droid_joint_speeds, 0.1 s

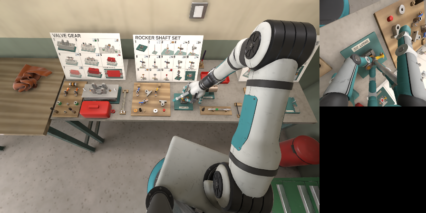R joints -14 45 111 50 35 -60, 494 224 887, -12 43 -90, 88 47 10, 20, tips 0 -17 146, 95 -31 143, 11 15 147, -12 15 147, -99 -32 140. Torso joints 780. Base. Camera 1 210 1705, 41 16 -90, 36 -93 0

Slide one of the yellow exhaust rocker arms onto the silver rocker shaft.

[0.00, 0.00, 0.00, 0.00, 0.00, 0.00, 0.83, 0.000, 0.000, 0.000, 0.030, -0.006, -0.021, 0.000, 0.000, 0.000, 0.000, 0.000, 0.000, -0.019, -0.004, -0.012, 0.000, 0.000, 0.000, 0.00]
